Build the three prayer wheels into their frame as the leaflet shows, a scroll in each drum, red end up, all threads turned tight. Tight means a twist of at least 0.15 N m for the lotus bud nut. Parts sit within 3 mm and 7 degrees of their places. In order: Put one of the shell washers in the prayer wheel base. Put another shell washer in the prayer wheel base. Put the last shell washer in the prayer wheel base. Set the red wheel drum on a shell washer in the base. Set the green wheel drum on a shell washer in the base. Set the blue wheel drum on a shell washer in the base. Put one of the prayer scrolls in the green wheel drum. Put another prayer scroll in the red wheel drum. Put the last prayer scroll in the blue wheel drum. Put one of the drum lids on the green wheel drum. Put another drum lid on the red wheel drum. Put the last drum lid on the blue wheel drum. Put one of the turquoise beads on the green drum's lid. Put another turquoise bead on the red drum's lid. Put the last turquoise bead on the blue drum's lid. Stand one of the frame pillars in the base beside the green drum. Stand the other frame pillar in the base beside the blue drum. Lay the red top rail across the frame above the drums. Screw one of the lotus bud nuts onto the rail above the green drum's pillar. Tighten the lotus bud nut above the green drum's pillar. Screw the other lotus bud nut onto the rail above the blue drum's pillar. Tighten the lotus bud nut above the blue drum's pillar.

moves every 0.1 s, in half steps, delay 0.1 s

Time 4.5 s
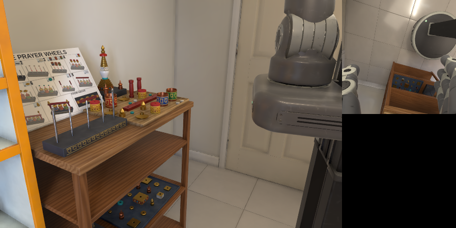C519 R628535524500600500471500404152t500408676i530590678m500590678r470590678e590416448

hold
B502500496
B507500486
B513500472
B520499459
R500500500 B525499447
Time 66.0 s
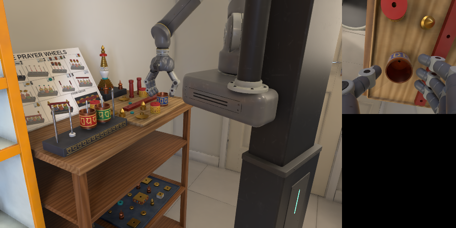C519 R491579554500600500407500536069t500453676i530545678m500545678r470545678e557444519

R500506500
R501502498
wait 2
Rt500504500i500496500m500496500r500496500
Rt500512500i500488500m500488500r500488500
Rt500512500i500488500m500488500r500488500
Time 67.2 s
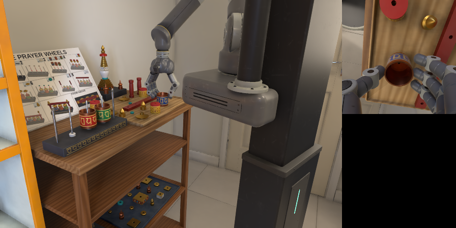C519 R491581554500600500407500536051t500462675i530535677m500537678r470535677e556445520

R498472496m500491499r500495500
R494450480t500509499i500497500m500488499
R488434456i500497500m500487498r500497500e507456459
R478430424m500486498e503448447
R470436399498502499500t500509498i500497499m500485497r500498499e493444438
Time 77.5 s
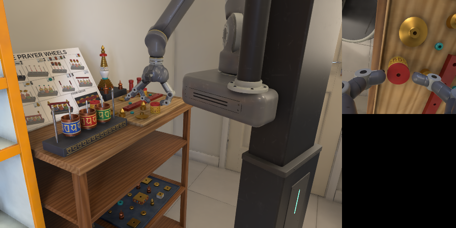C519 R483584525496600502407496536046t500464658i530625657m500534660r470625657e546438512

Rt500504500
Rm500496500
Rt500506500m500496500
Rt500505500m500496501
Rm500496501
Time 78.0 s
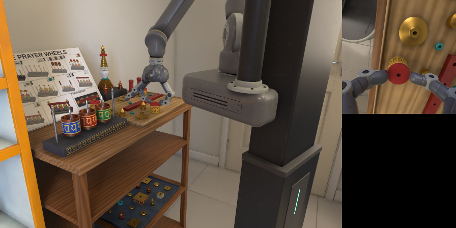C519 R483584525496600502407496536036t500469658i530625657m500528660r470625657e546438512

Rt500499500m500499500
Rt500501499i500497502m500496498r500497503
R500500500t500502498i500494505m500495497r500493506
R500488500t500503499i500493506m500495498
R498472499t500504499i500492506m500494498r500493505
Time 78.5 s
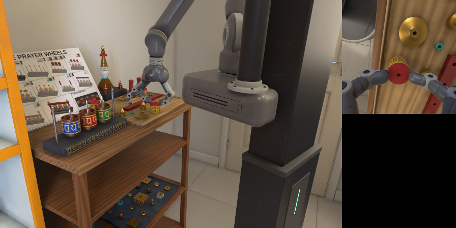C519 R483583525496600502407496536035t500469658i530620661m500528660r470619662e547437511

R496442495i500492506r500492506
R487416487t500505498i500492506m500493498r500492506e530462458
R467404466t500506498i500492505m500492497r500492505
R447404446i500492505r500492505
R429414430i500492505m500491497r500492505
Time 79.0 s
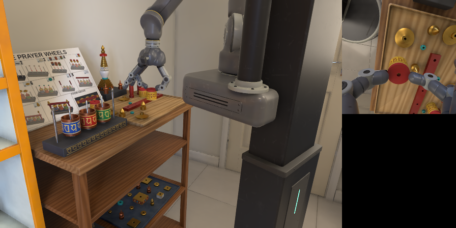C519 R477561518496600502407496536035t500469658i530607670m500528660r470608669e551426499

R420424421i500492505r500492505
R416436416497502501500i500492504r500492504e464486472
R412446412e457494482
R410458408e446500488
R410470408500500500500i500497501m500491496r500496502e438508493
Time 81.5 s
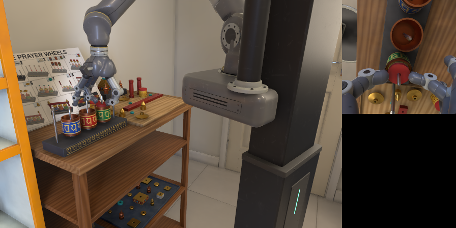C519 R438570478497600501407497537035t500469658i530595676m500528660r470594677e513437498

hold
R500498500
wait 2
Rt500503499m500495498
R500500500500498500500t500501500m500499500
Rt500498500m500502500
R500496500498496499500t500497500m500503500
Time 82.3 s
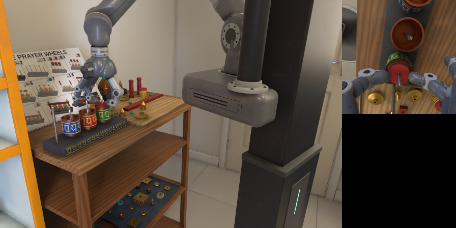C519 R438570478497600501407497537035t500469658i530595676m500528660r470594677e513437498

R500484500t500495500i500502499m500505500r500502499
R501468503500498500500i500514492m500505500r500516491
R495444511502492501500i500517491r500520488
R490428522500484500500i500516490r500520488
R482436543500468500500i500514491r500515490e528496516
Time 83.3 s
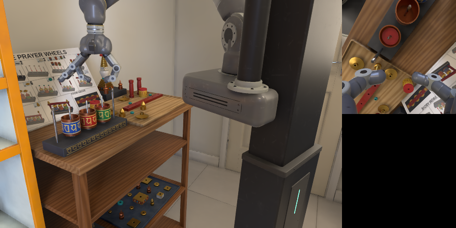C519 R429554498496600498402496483046t500464658i530622659m500534661r470622660e519442508

R467542576502442501500r500505496e475560541
R468548575502444501500i500505496e476562537
R469552573502444501500i500504496r500503497e474564533
R471554570502446501500i500502498e473564530
R474556562502452501500
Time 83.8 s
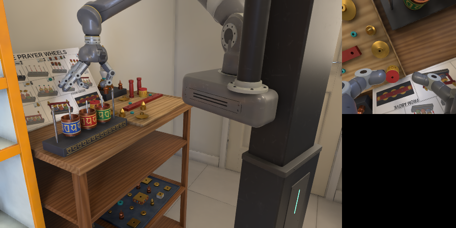C519 R420567519498600496425496434046t500464658i530624657m500534661r470625657e512460518

R478556552502460501500
R485544533502474501500
R491528518502488504500
R496512507502496504500
hold
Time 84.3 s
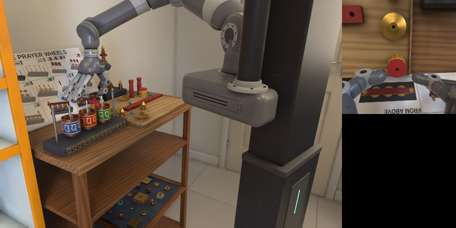C519 R415578529498600496445495416046t500464658i530625657m500534661r470625657e507470521

R500500500500500500500
hold
hold
R501514498
R500526500
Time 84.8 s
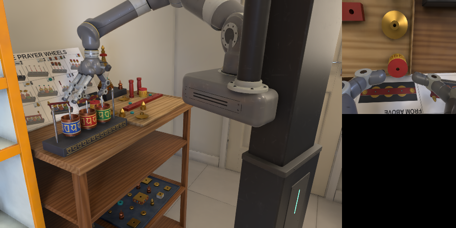C519 R415579529498600496445495416046t500464658i530625657m500534661r470625657e507470521

R500526500
R500518500
R503510499
hold
hold
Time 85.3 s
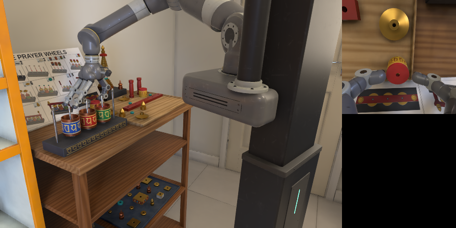C519 R416584529498600496445496416046t500464658i530625657m500534661r470625657e506473522

hold
Rt500503500m500495500
Rt500504500
Rm500494500
Rt500506500m500494500
Rt500506500m500494500
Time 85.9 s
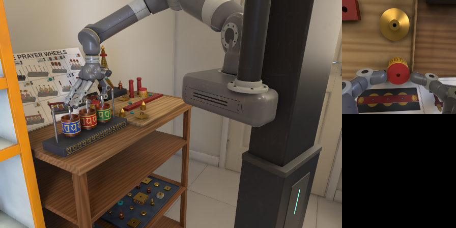C519 R416584529498600496445495416038t500467658i530625657m500529661r470625657e506473522

Rt500501499m500498499
Rt500502498i500497503m500495497r500497503
Ri500493506m500494497r500493506
R500500500t500503499i500493506r500493506
R500490500i500494505r500493505
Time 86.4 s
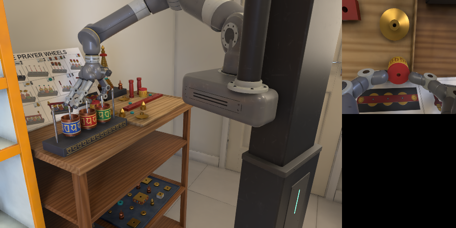C519 R416584529498600496445495416035t500468658i530622659m500527660r470623659e506472522

R499478497t500504499i500494505m500494498r500493505
R503458485500506500500t500505498i500493505m500493497r500492506e510474495
R506440468500512500500m500492497r500492505e517458489
R511432443500520500500t500506498i500496503m500491497r500492505e519442479
R515434422500528500500i500493504r500492505e517438473
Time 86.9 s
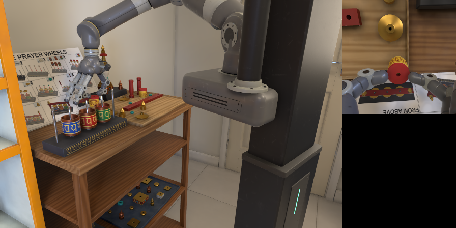C519 R417573524497600496440495420035t500468658i530611668m500527660r470609669e510463519

R516438413500532500500i500493504r500492505e518438469
R519442409498534499500i500496503r500492505e513440465
R518448407498534499500i500494503r500494503e510444463
R517452404498534499500e509448461
R517456404498536499500i500501499r500498501e506452458
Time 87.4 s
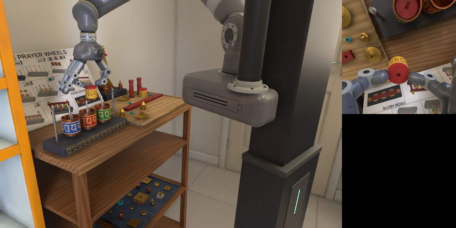C519 R421559502496600498420495440035t500469658i530607671m500527661r470599675e513449511

R517458404498536499500r500497501e504454457
R518462402498536499500e503458454
R518468402498534499500e502462453
R517476411498532499500e498468458
R515484426498526499500e496476466
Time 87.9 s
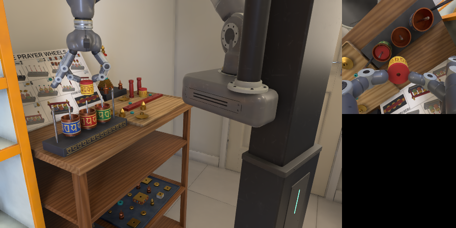C519 R426547472496600499404495474035t500469658i530602674m500527661r470595676e515434496

R510498452498518499500e495488478
R506506473498510499500e494498491
R502506489
hold
R500500500
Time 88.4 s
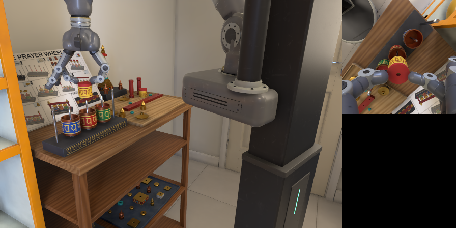C519 R428547463496600499401496486035t500469658i530603674m500527661r470595676e514433493

hold
R500500500
R502510501498500499500
R502518501497500498500
R499520502
R500520500
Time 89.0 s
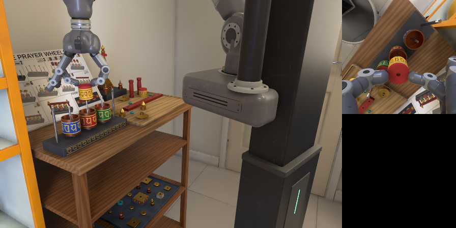C519 R428550463497600498401497486035t500469658i530603674m500527661r470595676e512435494

R500522500
R502526501
R500542500
R500558500
R500560500e474530514
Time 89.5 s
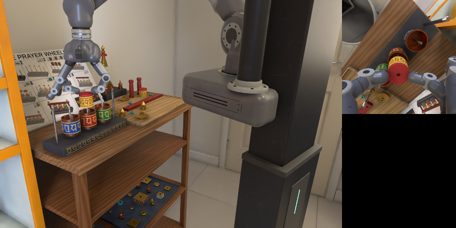C519 R428559463497600498401497486035t500469658i530603674m500527661r470595676e507439496

R500552500
R502536501
R502522501
hold
hold
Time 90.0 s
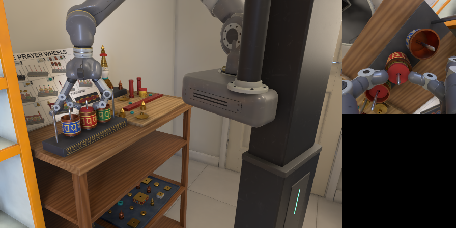C519 R428570463497600498401497486035t500469658i530603674m500527661r470595676e503443498

hold
R500500500t500504498i500504497m500493497
R500500500500498500500t500501499i500502499m500498499
Rt500499500i500501500m500501500
R500496500500496500500t500498500m500502500
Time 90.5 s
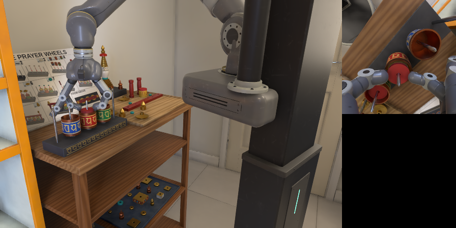C519 R428570463497600498401497485035t500468658i530602674m500527661r470595676e503443498

R502486501500498500500t500496500m500504500
R506478506500504500500t500495500i500509495m500506500r500511494
R518474524500514500500t500497500i500513491r500519489
R530472546500526500500i500514490r500520488
R543476566500538500500i500508494r500518488
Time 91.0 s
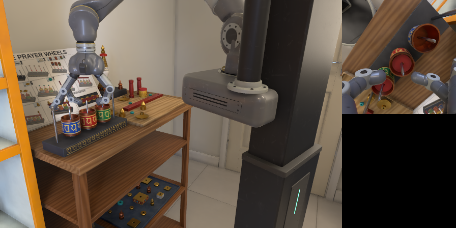C519 R432564468497600498400496495045t500464658i530612668m500533661r470611667e510438498

R553482580500546500500r500511492e566470509
R553486587500550500500i500509492r500508494e563476510
R551488590500550500500i500508493r500505496
R547492593501550498500i500507494
R544494593501550498500
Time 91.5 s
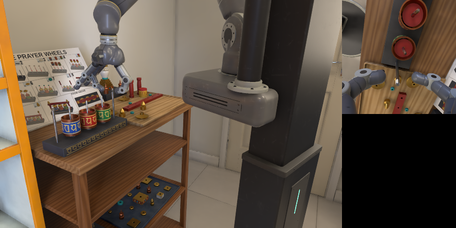C519 R446560492496600500409496541046t500464658i530623658m500533661r470625657e527431499

R542498597500550500500
R539498597500548500500e533500512
R534498598501548498500e525504516
R532502602501548498500
R526504603501548498500
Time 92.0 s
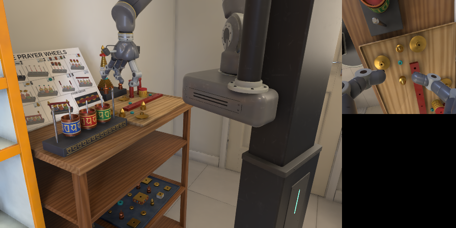C519 R456560520497600502438496578046t500464658i530625657m500533661r470625657e535431502

R526504603501548498500
R520506604503546499500
R517508606503546499500
R515512605502546501500e499534535
R511514608502546501500e496538538
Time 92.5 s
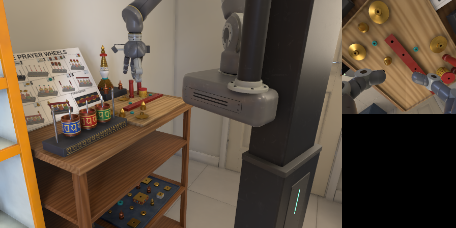C519 R461562549499600503479497598046t500464658i530625657m500533661r470625657e535437510

R511516608503544499500e488542537
R507518607503542499500
R504526608503542499500
R502532606503542499500
R501542594503536499500
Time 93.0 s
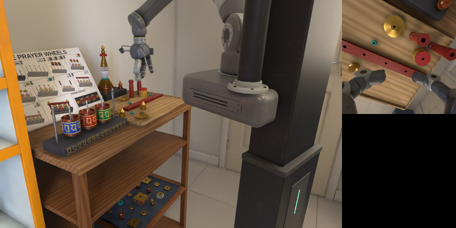C519 R464569579501600503521497598046t500464658i530625657m500533661r470625657e530452521

R500548574502528501500
R499542545502518501500
R499532521503508499500
R498518503
R500506500
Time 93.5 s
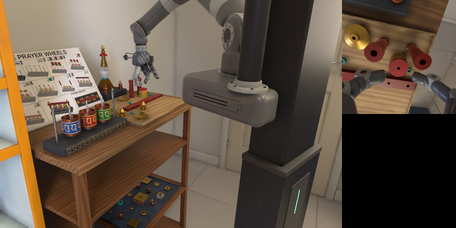C519 R464578590502600503536496593046t500464658i530625657m500533661r470625657e525464526

hold
hold
R500514500
R501526503
R502526504
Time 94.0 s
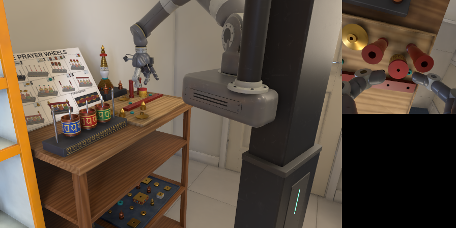C519 R464582591502600504536496593046t500464658i530625657m500533661r470625657e525465527

R501518503
hold
hold
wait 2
Rt500504500m500494500
hold
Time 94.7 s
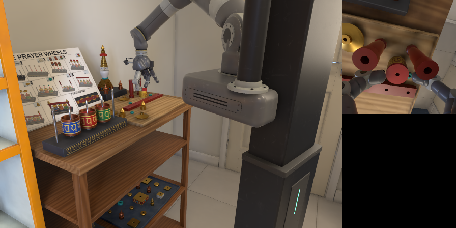C519 R464584591502600504536496593046t500464658i530625657m500533661r470625657e524467528

Rt500503500
Rt500506500m500494500
R500502500m500494500
Rt500502500m500494500
R500502500t500501499m500496498
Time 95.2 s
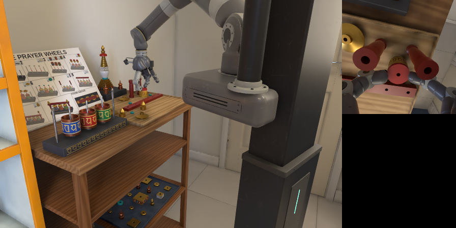C519 R464584591502600504536496593035t500469659i530625657m500527661r470625657e524467527

Rt500503498i500497503m500494497r500497503
R500496500i500494505r500494505
R501484498i500493506r500493506e509494501
R498460496i500494505m500494497r500494505
R498432492t500504498i500492506m500493497r500492506
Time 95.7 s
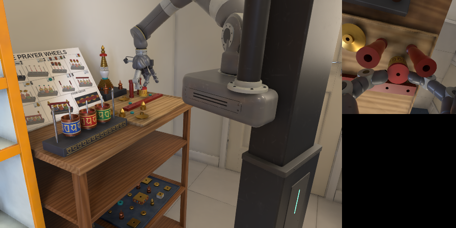C519 R464580591502600504536496593035t500468658i530618663m500526661r470618663e526464527

R491414470500496500500t500506497i500492506m500491496r500493505
R480412439500492500500i500492505m500490496r500493505
R471420412500488500500i500492505r500492505
R468434395498486499500i500493504r500492505e508432451
R465448389498484499500i500492505r500493504
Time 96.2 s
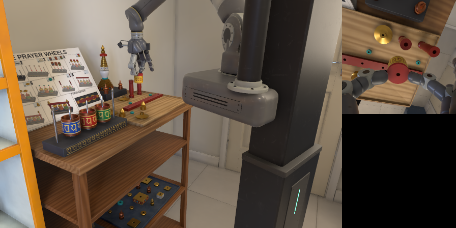C519 R459559575501600505529495596035t500468658i530607670m500526661r470608670e527449518

R466458387498484499500i500493504r500494503
R464466383498484499500
R463470381498484499500i500497501r500495502
R463476381498484499500i500497501r500495502e495468456
R462478379497484501500i500497501r500495502e495474461
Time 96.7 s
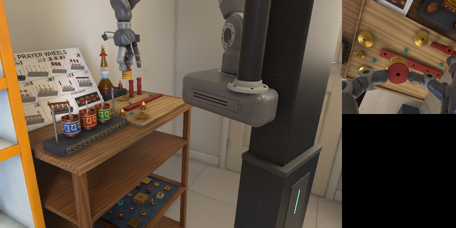C519 R448549540500600505513495599035t500468658i530598675m500526661r470598675e527432501

R462482379497484501500i500496501r500496502e489476459
R462484379498484499500e483478460
R462486379498484499500e481484464
R463488381498484499500e480486465
R463492381498482499500e478490469
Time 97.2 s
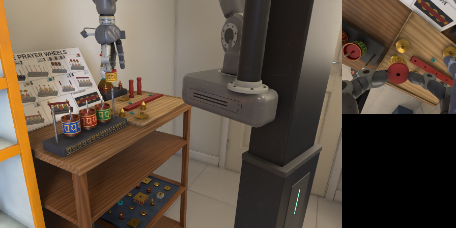C519 R438544507500600505497495600035t500468658i530594676m500526661r470594676e523427489

R462494379500482500500e474494471
R462496379499484502500
R464498379497484501500
R463500381498484499500
R461502381500484500500
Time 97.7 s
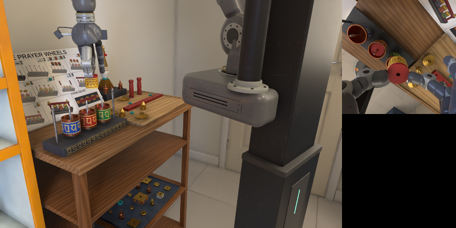C519 R427543473500600505481495598035t500468658i530594676m500526661r470594676e513426481

R464506386499484502500
R468508398499486502500e457518482
R477512423499488502500
R484516451
R492510476497496501500
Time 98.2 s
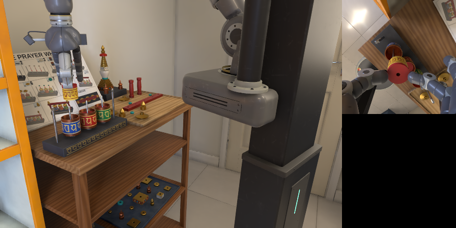C519 R420547449499600505470495595035t500468658i530594676m500526661r470594677e502430475

R498504492
R502500501500500500500
R502500501
hold
R502506501
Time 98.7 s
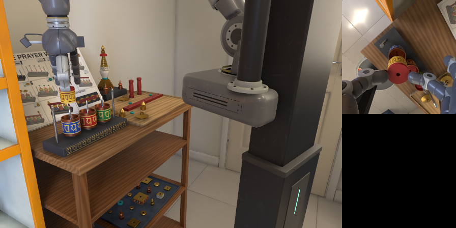C519 R419547447499600504469496595035t500468658i530594676m500526661r470594677e502431475

R503516502499500502500
R503524502
R501524503
R500528500
R500542500
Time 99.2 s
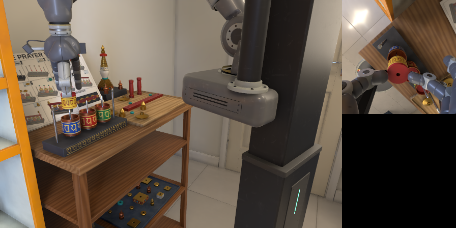C519 R420553448498600504469496595035t500468658i530594676m500526661r470594677e500432476

R500558500
R500570500e466532511
R500562500e472530510
R502542501e481520504
R502520501e492508502
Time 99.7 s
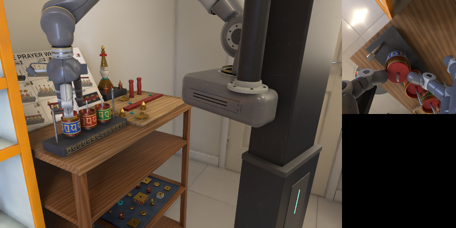C519 R420569448499600504469496595034t500469658i530594676m500526661r470594677e492440478

Re497502501
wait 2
Rt500503499m500495498
R500500500500498500500t500500499m500499500
R500500500500496500500t500498500m500502500
R500496500500496500500t500497500m500503500
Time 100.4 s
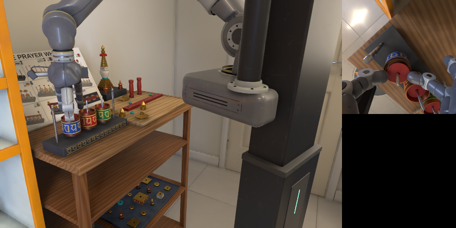C519 R420570448498600504468496595034t500468658i530594676m500526661r470594677e492440478

R502484501t500495500i500504498m500507500r500504498
R502470501t500496500i500514493m500507499r500516491
R502446508500502500500t500498500i500522488r500520489
R504428519502508501500i500520488r500520488
R510434547502520501500i500514490r500515489
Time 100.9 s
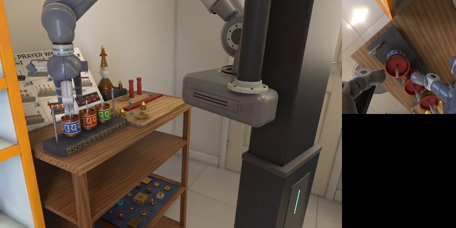C519 R420561449498600504469496595046t500464658i530611667m500533660r470611668e498434477

R514450574501530503500i500510492r500510492e548474515
R516472596501538503500
R519490603502540501500
R519502603502542501500i500502498r500503497
R519510603501542503500i500501499
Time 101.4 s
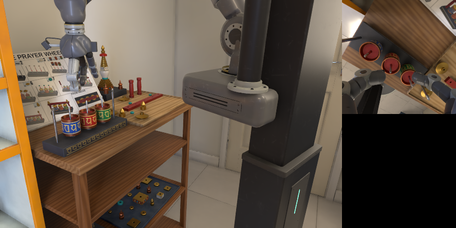C519 R424552469497600506496494600046t500464658i530624658m500534660r470623659e508429480

R518516605502542504500
R518522605503542502500r500504497e509508527
R519524603505540503500e505512529
R519528603505540503500r500503497
R517528602503542502500r500501499
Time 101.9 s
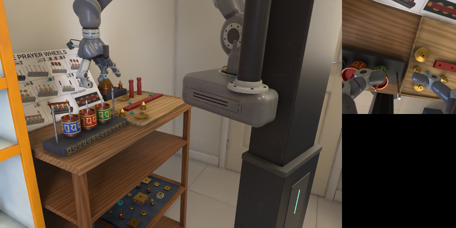C519 R429556498497600509536493593046t500464658i530625657m500534660r470624658e511431487

R518530600504540501500
R518532600504540501500
R518534600506540502500
R518534600506540502500e490534534
R516536599506540502500
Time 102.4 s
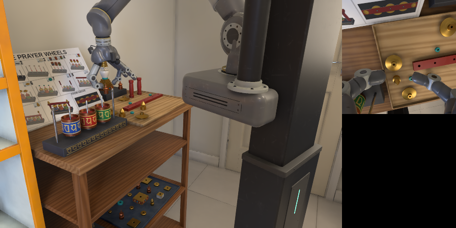C519 R434565526501599513570491571046t500464658i530625657m500534660r470625657e509437495

R516538599504540501500
R516538599504540501500
R516540599504540501500
R516540596506538499500
R517536587506534499500
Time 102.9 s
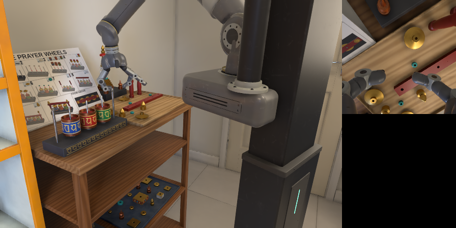C519 R439577557507599514593488535046t500464658i530625657m500534660r470625657e503453507

R513530575504530501500e489548531
R508522553504520501500e495536523
R505514532504512501500
R501506513
R501500503
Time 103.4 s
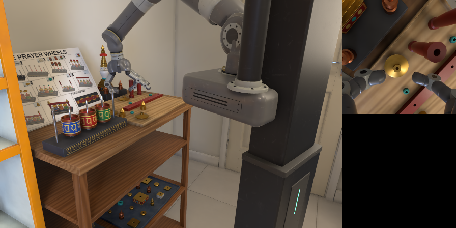C519 R442584573511598515598487514046t500464658i530625657m500534660r470625657e501462513

hold
R500500500500500500500
hold
R500502500t500503500m500496500
R502514501t500510500m500490500
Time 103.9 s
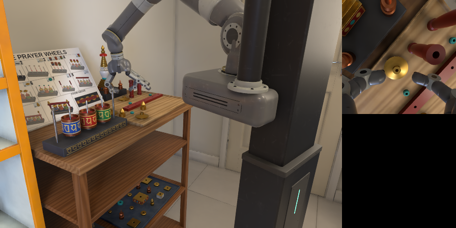C519 R441584573510598516598487514046t500464658i530625657m500534660r470625657e501462513

R502526501t500501500i500499501m500497499r500498501
R500528500t500504500i500501500m500498500r500499500
R500520500t500504500m500496500
R500510500t500504500m500496501r500502499
Rt500504500m500496500
